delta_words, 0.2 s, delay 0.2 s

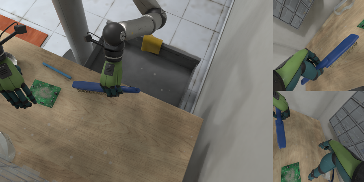R -335 747 285, 0 100 0, 50 0 -87, 96, tips 15 -12 123, 21 106 124, 4 106 125, -13 107 122, -28 104 102. L -43 826 322, 23 97 -9, 35 1 94, 15, tips 17 -32 124, 19 -63 126, 5 -61 125, -12 -60 121, -27 -58 109. Camera 1872, 5 93 35, 100 -5 0

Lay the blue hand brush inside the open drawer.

R right 0 L right 9 away 13 cw 1 close 15t501465484i501523490m500511496r499502499l500500500
